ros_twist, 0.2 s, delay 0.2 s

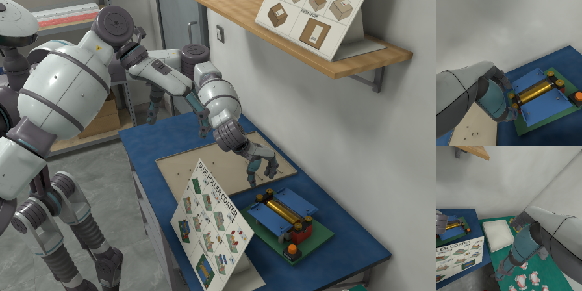R 637 -106 646, 0 1 -100, 100 0 0, 119, tips 21 -14 152, 30 130 154, 6 130 155. L 735 255 226, 0 0 -100, -50 -86 0, 58, tips 21 -19 153, 30 -97 155, 6 -97 155. Base. Camera 1058 -808 1118, -34 76 -56, 92 38 -6

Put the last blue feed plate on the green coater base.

right_twist: {linear: {x: 0.000, y: 0.000, z: 0.000}, angular: {x: 0.00, y: 0.00, z: 0.00}}
right_gripper: {position: 0.119}
right_thumb: {thumb_x: 0.000, thumb_y: 0.000, thumb_z: 0.000}
right_index: {index_x: 0.000, index_y: 0.000, index_z: 0.000}
right_middle: {middle_x: 0.000, middle_y: 0.000, middle_z: 0.000}
left_twist: {linear: {x: -0.106, y: 0.103, z: 0.025}, angular: {x: 0.00, y: 0.00, z: 0.00}}
left_gripper: {position: 0.058}
left_thumb: {thumb_x: 0.000, thumb_y: 0.000, thumb_z: 0.000}
left_index: {index_x: 0.000, index_y: 0.000, index_z: 0.000}
left_middle: {middle_x: 0.000, middle_y: 0.000, middle_z: 0.000}
cmd_vel: {linear: {x: 0.000, y: 0.000}, angular: {z: 0.00}}
